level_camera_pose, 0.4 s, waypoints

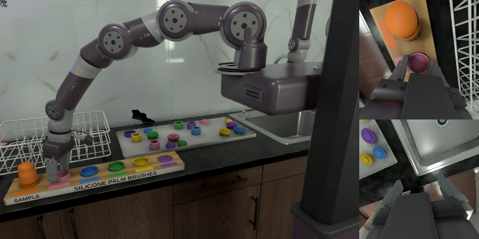R 470 251 1042, -2 99 13, 99 0 14, 94. L -406 407 705, -21 98 2, 11 0 99, 57. Base. Camera 451, -1 31 95, 100 2 0
R618563510498599513599500514094 L398602426479598502511500599057 B500500500

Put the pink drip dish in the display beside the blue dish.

R617563510 L398602426479598502511500599071
